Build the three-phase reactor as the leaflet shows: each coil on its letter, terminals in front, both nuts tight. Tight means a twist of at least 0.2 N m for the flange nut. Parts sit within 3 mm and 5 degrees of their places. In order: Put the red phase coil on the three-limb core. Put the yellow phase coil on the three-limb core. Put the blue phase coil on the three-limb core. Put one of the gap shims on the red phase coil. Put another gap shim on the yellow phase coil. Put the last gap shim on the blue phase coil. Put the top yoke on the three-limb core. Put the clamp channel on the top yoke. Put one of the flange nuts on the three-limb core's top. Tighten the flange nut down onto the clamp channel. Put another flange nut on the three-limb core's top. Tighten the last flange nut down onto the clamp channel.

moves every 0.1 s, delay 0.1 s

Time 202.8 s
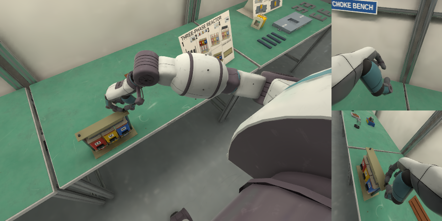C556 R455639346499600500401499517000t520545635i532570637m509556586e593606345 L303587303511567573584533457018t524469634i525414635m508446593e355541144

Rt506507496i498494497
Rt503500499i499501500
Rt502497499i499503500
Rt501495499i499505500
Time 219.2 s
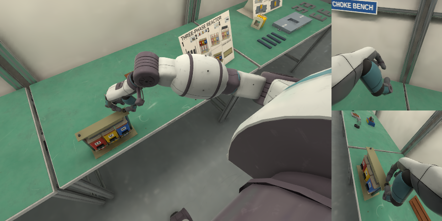C556 R455640346499600500401499517005t520540634i531575636m509556586e593607345 L303587303511567573584533457018t524469634i525414635m508446593e355541144

Rt498507499i502494499
Rt505508499i497492498
Rt507508498i495492497
Rt507505499
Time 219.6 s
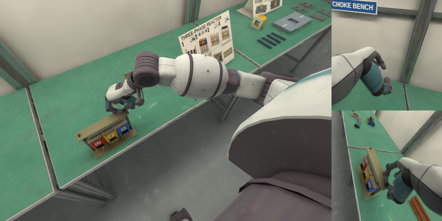C556 R455640346499600500401499517000t513548634i537567636m509556586e593607345 L303587303511567573584533457018t524469634i525414635m508446593e355541144

Ri496496498
Rt508504498i496496497
Ri496496497
Rt509504496i496496496
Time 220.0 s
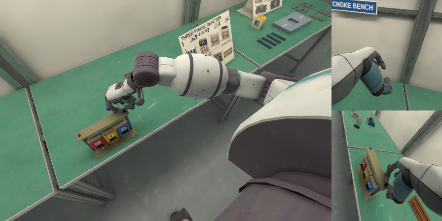C556 R455640346499600500401499517000t515548635i535568637m509556586e593606345 L303587303511567573584533457018t524469634i525414635m508446593e355541144

Rt509505496i496495496
Rt508506496i496495496
Rt507506497i497495497
hold
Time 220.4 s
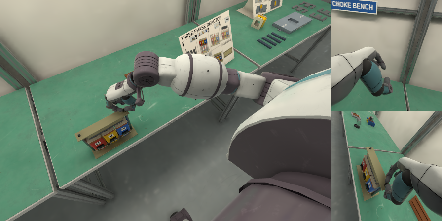C556 R455640346499600500401499517000t522545635i530571637m509556586e593607345 L303587303511567573584533457018t524469634i525414635m508446593e355541144

Rt503499499i499501499
Rt502496499i499504500
Rt501495499i499505500
Rt496496500i502504500
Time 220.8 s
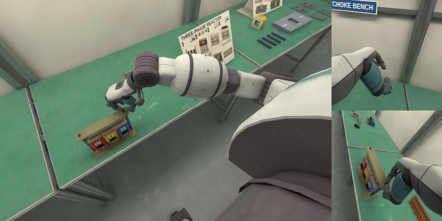C556 R455640346499600500401499517000t525544634i527572636m509556586e593607345 L303587303511567573584533457018t524469634i525414635m508446593e355541144

Rt491500500i508500500
Rt488505500i511496500
Rt489507500i510494500
Rt495507499i504494499
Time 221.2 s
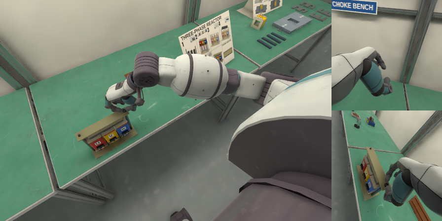C556 R455640346499600500401499517003t517541634i534574636m509556586e593607345 L303587303511567573584533457018t524469634i525414635m508446593e355541144

Rt502507499i498493498
Rt507508498i495492497
Rt507506499i495493498
Ri497496498
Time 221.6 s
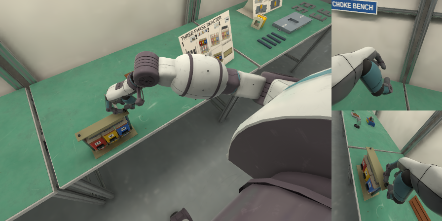C556 R455640346499600500401499517000t513549634i536567635m509556586e593607345 L303587303511567573584533457018t524469634i525414635m508446593e355541144

Rt507504498i496496498
Rt508504497i496496497
Rt509504497i495496497
R500502500t509505497
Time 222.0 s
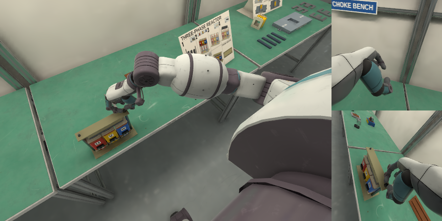C556 R455640346499600500401499517000t515547635i534569637m509556586e593606345 L303587303511567573584533457018t524469634i525414635m508446593e355541144

Rt508506496i496495496
Rt507506496
Rt507507496i498495497
Rt504500499i499501500
